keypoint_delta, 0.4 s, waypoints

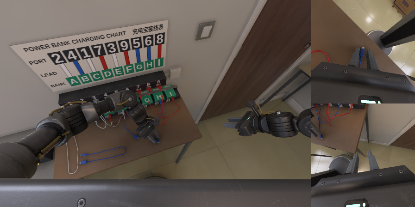R 350 608 299, -40 81 43, 73 0 68, 27. L -1 740 266, 45 82 -36, -62 0 -78, 22. Base. Head 0 56. Camera 771, 0 83 56, 100 0 0

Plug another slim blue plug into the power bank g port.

R500500499500500500499499501 L499514499501499501500499501 B500500500
